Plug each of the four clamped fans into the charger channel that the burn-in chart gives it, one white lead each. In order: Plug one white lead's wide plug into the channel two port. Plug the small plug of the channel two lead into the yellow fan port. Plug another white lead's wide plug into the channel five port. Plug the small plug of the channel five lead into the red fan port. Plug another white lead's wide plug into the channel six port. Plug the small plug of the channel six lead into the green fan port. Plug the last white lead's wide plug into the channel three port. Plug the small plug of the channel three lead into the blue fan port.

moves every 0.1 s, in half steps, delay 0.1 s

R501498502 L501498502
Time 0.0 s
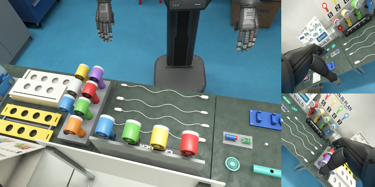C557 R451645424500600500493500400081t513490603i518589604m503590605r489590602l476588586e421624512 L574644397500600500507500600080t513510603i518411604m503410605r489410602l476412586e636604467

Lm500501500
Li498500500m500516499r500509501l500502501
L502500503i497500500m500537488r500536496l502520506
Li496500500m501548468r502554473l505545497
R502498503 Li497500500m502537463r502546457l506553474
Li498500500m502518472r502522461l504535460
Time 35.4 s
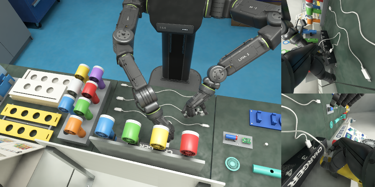C557 R499699318476574437597512477004t518525591i516545592m506537553r492536547l481535543e462657418 L535702345509577436599500515027t513488591i513433591m505463562r492466556l482467550e613636406

R496502505t499499500i500501500
R497502510t499497500i500502499
R500502523500502493500t499497500i500502499
R501500537499502486500t499497500i500502500
R502500546500502480500t499496500i499509500m500499504r500500502l500499503
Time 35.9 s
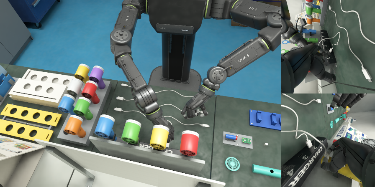C557 R499699319476574437597512477008t517522591i516548591m506537553r492536547l481535543e459656419 L534702344510577437599500515027t513488591i513433591m505463562r492466556l482467550e613636406

R501500544500502480500t498500499m500499506r500499503e446490516
R501502532501502484500t499502499i499506500m500499507r500498506l501498505
Rt499503499m500500505l500500503
R500500510m500500504r500500503
Rr500500502l500500501
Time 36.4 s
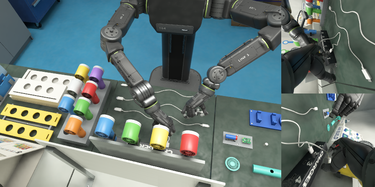C557 R499700326483576437597501475012t515522591i515556592m506536560r492534552l482533547e449654422 L534702344510577437599500515027t513488591i513433591m505463562r492466556l482467550e614636406

Rr500500502l501499502
Rr500499502l501499502
R498498501t499505500i500495500
R499500498
R499500498t500504500i501495500
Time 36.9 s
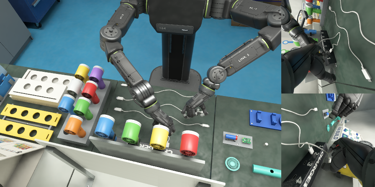C557 R499700326484576438597501475008t514524590i515554592m506536562r492534555l482533550e449654422 L534702344510577437599500515027t513488591i513433591m505463562r492466556l482467550e614636406

R499500498t500502500i500495500
R499498498i500496500
Rt500501500i500497500
R498498497t500502500
R496498495t500503500
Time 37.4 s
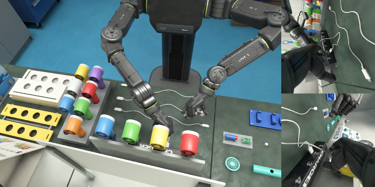C557 R499700325484576438597501475002t514528590i515548592m506536562r492533555l482533550e449655422 L534702344510577437599500515027t513488591i513433591m505463562r492466556l482467550e614636406

R495500494t500502499i500497499
R496500491t501506497i502492496m500500498r500501498l500500499
R494500489t501500500i500499500m499500501r500500501l500500501
R494500489t501505498i501496498m500500499r500500499l500500499
R493500488t500500501i499504502m500500501r500500501l500500501
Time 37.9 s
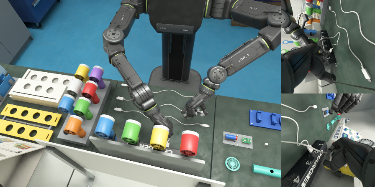C557 R499700323484576438597501475000t515532589i516545590m505536561r492534555l482533550e451656421 L535702344510577437599500515027t513488591i513433591m505463562r492466556l482467550e614636406

R492500486t499500502i499504502
R492500486
Rt498499501i499500501
R490502487t499502500i500497500m500500498r500500498l500500498
R490502487t499506498i501493498m500500497
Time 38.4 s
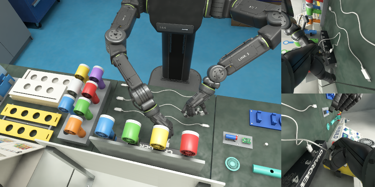C557 R499700322484577438597501476000t517533589i516546589m506536562r492534555l482533550e453658420 L535701345509577436599500515027t513488591i513433591m505463562r492466556l482467550e613636406

Rt499508497i501492497r500500497l501500498
Rm500500497l501501498
Rm500500497r500500498
R491500492t499505499i501496500m500500498l500500499 L499502498500496500500
R493500498t498495503i499506503m500500501r500500501l500500501 L502504499500488500500e508524497
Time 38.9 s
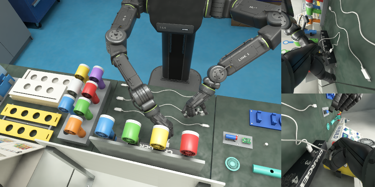C557 R499700322484576438597501476000t517533588i516544588m506536557r492534552l483534547e454658420 L535702345510577436599500515027t513488591i513433591m505463562r492466556l482467550e613636406

R495498504t496483505i497519504m500500504 L504508499500480500500
R497496510t497479504i497524503m500500505 L508510501500474500500
R501484522t496478502i496525502r500500502l500500501 L510510503500474500500
R511464544500502500500t498488500l500500501e468448514 L509508506498472501500
R518450570500510500500t499495499i499504500l500500501e464408525 L509506506497474500500
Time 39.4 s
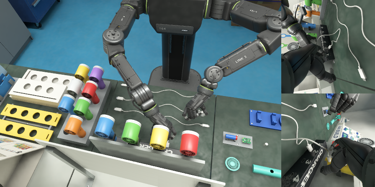C557 R499700323484576438597501475028t514512592i513568591m506536562r492534554l482534548e451657421 L536704344518577439596500529027t513488591i513433591m505463562r492466556l482467550e614640405

R523456590500524500500i500499500r500500502e476380531 L508506507499474498500
R523478603503536500500t500501499e487388532 L508508504499474498500
R524494605502542499500i500498500l500499501e491420527 L510510503500472500500
R510502596502546499500 L510510503500472500500
R485508576499548498500 L510510503500472500500
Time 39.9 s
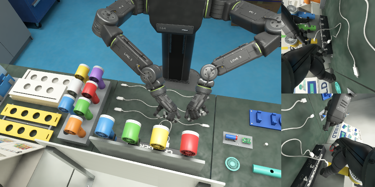C557 R503694341471576442590501457030t513510591i513569591m506536562r492534556l482533549e446637427 L539706345530577443589500546027t513488591i513433591m505463562r492466556l482467550e612642403

R459514559499550498500 L507508502500474500500
R439520546499550498500 L507508502500474500500
R429524539500550500500 L507508502499474498500
R422526536500550500500e476508511 L510510503499474498500
R419526536500548500500e476508511 L511510502499472498500
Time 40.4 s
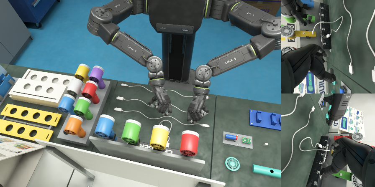C557 R494697352455576454571500430029t513510591i513568591m506536562r492534556l482533550e441636430 L541708345540577450578500562027t513488591i513433591m505463562r492466556l482467550e609644401

R418526534500548500500e479510509 L510510503500472500500
R420526533500548500500e480510507 L510508503500472500500
R420528533501550502500e484512505 L510508503500474500500
R420528533501550502500e489504506 L510508503500474500500e473498491
R418528534501550502500e491502504 L510508503500474500500e470500490
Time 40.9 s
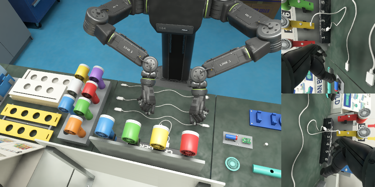C557 R477703359442577471544500410029t513510591i513568591m506536562r492534556l482533550e436637432 L543710345549577458565500576027t513488591i513433591m505463562r492466556l482467550e605645399

R418528534501550502500e491504504 L511508502500474500500e470500490
R418526534501550502500e488510504 L510508503499474498500
R418528534501550502500e492506503 L511514502500472500500
R418528534500550500500e492502503 L510518500500472500500e464500489
R421530532498548501500e504494499 L512526499500474500500e460492490
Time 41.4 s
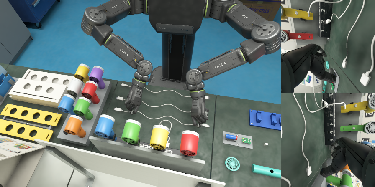C557 R461709366436577493511500401029t513510591i513568591m506536562r492534556l482533550e433638434 L546712346555577468550500587027t513488591i513433591m505463562r492466556l482467550e600645397

R427536530498548501500e511498494 L513530498499476498500e460492490
R440544523501544502500e524500485 L513532498499480498500e468502491
R454550515501540502500e529510478 L512530499500484500500
R472544509501530502500e526516478 L509524498500488500500
R486528505
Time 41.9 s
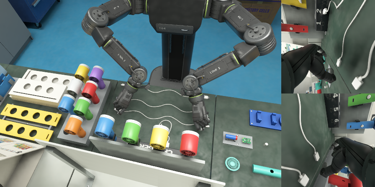C557 R448717371437576512481500402029t513510591i513568591m506536562r492534556l482533550e435638432 L548718345560577477536500593027t513488591i513433591m505463562r492466556l482467550e594645396

R495512504
hold
hold
hold
hold
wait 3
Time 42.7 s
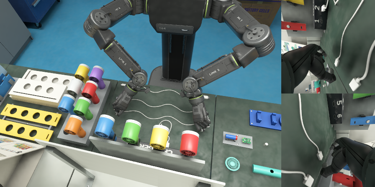C557 R447720372437576516476500403029t513510591i513568591m506536562r492534556l482533550e437639431 L549720345560577478534500594027t513488591i513433591m505463562r492466556l482467550e593646395

hold
R500500500
hold
hold
R501498502
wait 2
R500510503t501505500i501495501 L502512503500494500500t501495500i501505500
R497522502500502500500 L502522503500488500500e478508494
R497530502t501505500i501495500 L502532503500484500500i501505500e467508493
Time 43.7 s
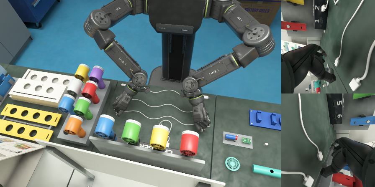C557 R447720372437576516476500403028t513511591i513568591m506536562r492534556l482533550e437640430 L549720345561577478534500594026t513487591i513434592m505463562r492466556l482467550e593646395

R498530501t500503500i500495500 L501530502500486500500i500505500e464508492
R500524503i500495500 L500526503i500505500e474506495
R501518502t500502500i500495500 L500518503i500505500
R501512502i501495500 L501512502t499504500i500505500
R501508502t501503500i501495500 L501508502i500505500
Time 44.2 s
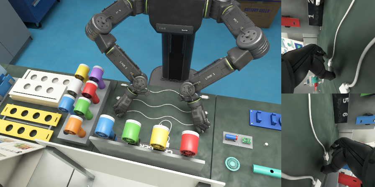C557 R446726372437576517475500403018t514517591i514559592m506536562r492534556l482533550e437643429 L549726345562577483526500597017t514483591i514442592m505463562r492466556l482467550e587647394

Rt501504500i501495500 Li501505500
Rt501504500i501495500 Li501505500
Rt501504500i501495500
Rt501504500i501495500 Li500505500
Rt500504500i500495500
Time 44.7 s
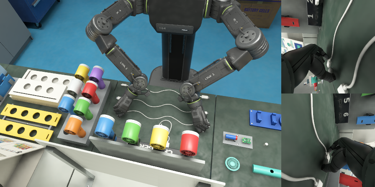C557 R446726372437576516475500403011t514521591i515553592m506536562r492534556l482533550e438644429 L549727345562577483526501597019t513486591i515447592m505463562r492466556l482467550e587648394

Rt500504500i500495500 Li500505500
Rt500501500i500497500 Li500505500
Rt501501499i501498499r500500499
Rt501504497i501495497m500500498r500500498l500500498 Li500505500
Rt501506497i501493496m500500497r500500497l501500498 Li500505500
Li501505500
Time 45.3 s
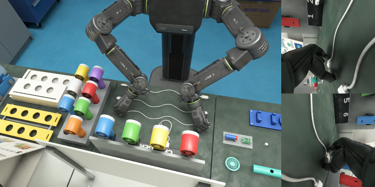C557 R446726372437576516475500403007t514524590i515551591m506536562r492534555l482533550e438644429 L549726345562577483526501597017t513487591i515450592m505463562r492466556l482467550e587648394

Rt501506498m500500497r500500498l501501498 L502506503i501505500
Rm500500497r500500498 L502508503i501505500
Rr500500498l500500498 Li500505500
Rm500500497r500500498l500500498 Lt500498499i500501499
Lt501495499i501504498m500500499r500500499l501500499
Rm500500497r499500498l500500498 Lt501493499i501506497m500500497r500500497l501500498
L501508504t501493499i501507497
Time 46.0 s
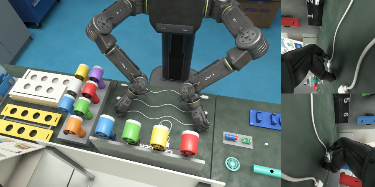C557 R446726372437576516475500403006t514525590i515551591m506536555r492534551l482533545e438644429 L549727345562577483526501597014t513485590i516453591m505463562r492466555l482467550e587648394

Rm500501498r500500498l500501498 Li501506498m500500497l500500498
Lt501495499i501506499m500500497r500500498l500500498
Lr500500498
Rr500501499l500501499 Lm500500497r500500498l501500498
Li501507497r500500498
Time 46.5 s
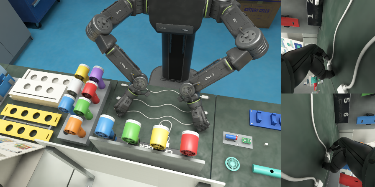C557 R446726372437576516475500403006t514525590i515551591m506537553r492534548l482534543e438644429 L549727345562577483526501597006t514478590i517457590m506463557r492466552l482467547e587648394

R501498502t502512495i503487493m500500501l500500501 L501504502t501490495i502513492m500500498r500500498l500499498
R501492502t503520489i505480487r499501500 L501498502t502482491i504519486m500499499r500499498
R504476502500492500500t503524485i505477482l500500501 L500482503500508500500t503478487i505522481m500499499
R513458500500476500500t502521488i505479486m500500499r500501499l500500499 L492464506500522500500t504477486i506524478m500499498l500499499
R522444499500462500500t501517491i503483489m500501498e479454526 L484446509500536500500i506524478r499499499
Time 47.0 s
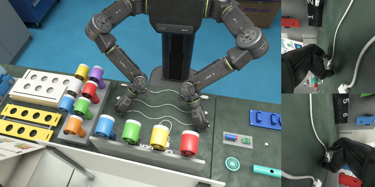C557 R447725372437576515477500403006t515525591i515550592m506537554r491535548l482535544e437644429 L549726345562577482528500596004t513477592i516456592m506463554r492466549l482466544e587648394

R527440499500454500500t500512494i502487493r500501498l500501498e477452530 L480438513500546500500t503483489i505521482m500499498r499499498l500499498
R532448496500450500500t501512494l500501499e481458527 L479440509499548498500t502488492i504518486m500499498
R536460488500448500500e474482525 L477448503500550500500t501489492i504517487m500500499
R541470481500448500500t502515492i500485490m500500501l500500501e466508521 L475456497500550500500t500487490i504519484r500499499e545490516
R543476477500450500500t503517491i500483488r500500501e459528521 L474458495500550500500t500484489i505521482e554504514
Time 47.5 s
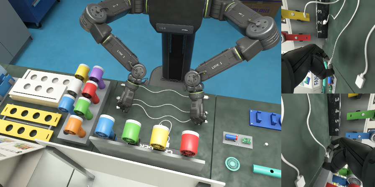C557 R453715369435576494509500400006t514525591i519549592m506538552r491536546l481536542e433635435 L544714346553576464556500583005t515476592i516456593m506462552r491465547l482465542e595640397

R543478477500450500500t503520489i501481486e457538520 L476458495500548500500t501481487i506523479m500500501e556514515
R543478477499450498500t504522487i504479484e465530517 L478458494498548501500t501479486i506524477e552510516
R542476476499448498500t504524484i506477481 L478458494498550501500t502477483i507525474e548508517
R542478476499448498500t504525483i506476480 L477458493498550501500e542508516
R542478476500448500500 L477460493500550500500e536506515
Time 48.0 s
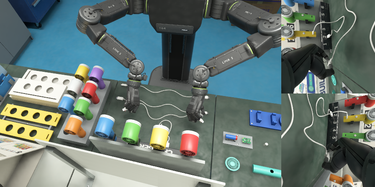C557 R462710364441576472543500410006t515525591i515550592m506538553r492536547l481536543e426640438 L538706344538576448581500559004t515476592i516455593m506462553r491464547l482465542e605640400

R542478476500448500500 L477460493500550500500e529496515
R542478476500448500500e490506507 L477460493500550500500e521484514
R542476476499448498500e491508504 L477458493500550503500e514478515
R541478474499448498500 L477458493500550503500e508480511
R537484472500448497500 L477460490501548502500e503484508
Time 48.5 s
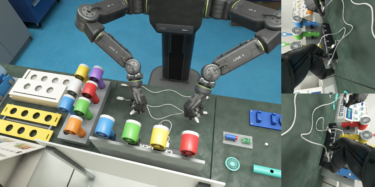C557 R471706358455576453572501431006t516525591i515550592m506538553r492536547l481536543e424639440 L533698342518577438596500527004t516475592i516455593m506462553r491464547l482465542e611639404

R527498462502448499500 L476470478500548500500e494494499
R511518449502450499500e551470471 L473482458498548501500t500478483i507526473e482520483
R497534437499452498500e576468455 L471496439498548501500e475554471
R488542428496454498500e584486446 L470506427498546501500e467582463
R486548432497460500500e566522448 L472512426498542501500e457594463
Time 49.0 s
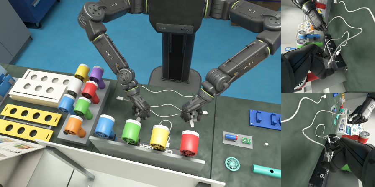C557 R475708347474577441592501460006t517525591i515550592m506538553r492536547l481536543e431634437 L527694334497577436600499495004t515475592i516455593m506462553r491464547l482465542e610639403

R486554442500472500500e543554455 L476518428498532501500e448586464
R487558457 L478522439498522504500e444570470
R489552468 L483522450
R493540478500498500500 L488518464498506501500
R496522488t501524483i506477481 L494508479
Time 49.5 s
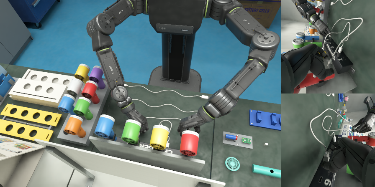C557 R473719336484577438597500475006t517525591i515550592m506538553r492536547l481536543e440641428 L522698321484577438597501476004t515475592i516455593m506462553r491464547l482465542e601654396

Rt499520487i504480485m500500499r500501499l500500499
Rt498515491i503484489m500500498 Lt499482487i506525476
Rt498512493i503487492m500500499 Lt498486490i505522480m500500499r500499499
Lt497492493i504519485
Rm500500501 Lt498493494
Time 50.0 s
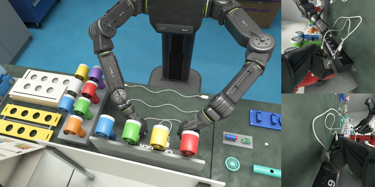C557 R472721335484577438597500476006t514525591i515550592m506538551r492537546l481536542e441645427 L521699319484577438597500476004t513475592i516455593m506462552r491464546l482465542e598657395

Li504518485
hold
hold
R498496497501502494500 L499498496504498495500
R493496490500504490500e494522499 L499496488507498492500m500500501r500500501
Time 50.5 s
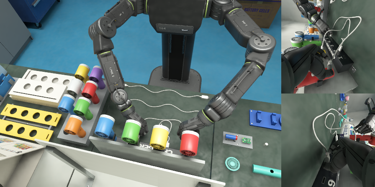C557 R472721335484577438597500475006t514525591i515550592m506538552r492537546l481536542e441645427 L521699319484577438597500476004t513476592i516456593m506462552r492463546l482465542e598657395

R492496486500504490500e496528495 L498496484507498492500
R493498488 L496496485
R496498491 L498496491
R495498496 L502496496
R494498499 L505498496t500489493i504519484l500500501
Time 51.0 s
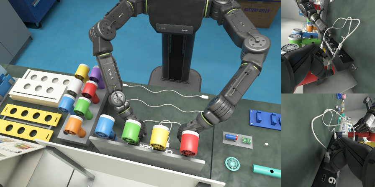C557 R471721332486577438596496474006t513525591i515550592m506538552r492537546l481536542e441648426 L521699316488579440597497476005t512476592i516456593m506462553r492463547l482465542e593656394

R493500500e494512502 L506500495t501486491i505521481
R491500502t501513494i503485490r500499501l501500501 L506500495t502483490i506522479
R490500500t502515492i504483488 L506500495500500497500t503481488i506524476
R492500496501502502500t502518490i504481486 L504500495499500496500t503479487i506525474
R495500494501502504500t503520488i504479484 L502500493498500491500t504478486i507525473
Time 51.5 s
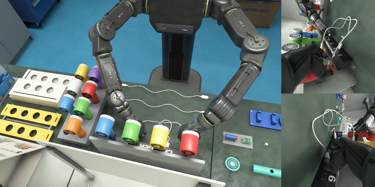C557 R470721333487577438596496474006t513525591i516550592m506538552r492536547l482536543e440649427 L522699315488579440597497476004t512476592i516456592m506462553r492463547l481465543e592657394

R494500489502502509500t504523486i505477482e518502491 L500502490497498490500
R495502486503500510500t504525484i505476480e520506490 L499502488496498488500
R492502483502500509500 L498504487496498488500
R491504482500502507500 L496504485497500490500
R490504480 L498506484
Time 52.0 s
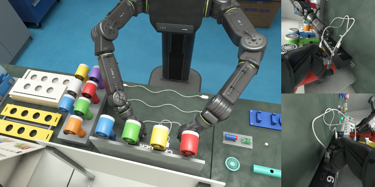C557 R471720332483578439597501474006t514525591i516550592m506538552r492536547l482536543e442649425 L522698315493579439597490476004t513475592i516455591m506462553r492463547l481465543e589655393

R489506478 L498506481499500496500t502479486i506526475
R490506480t503525484i505476482 L500508483
hold
Lt502477484i506525479
hold
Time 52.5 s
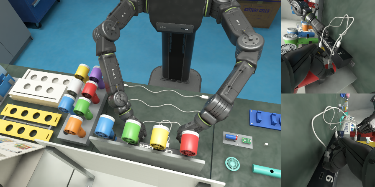C557 R470720331482577439596502474006t515526590i516551592m506538552r492536547l482536543e444650424 L521698314495579439596487476004t515475592i516455591m506462553r492463547l481465543e586655393

hold
hold
hold
hold
hold
R494502499t501514493i502486492
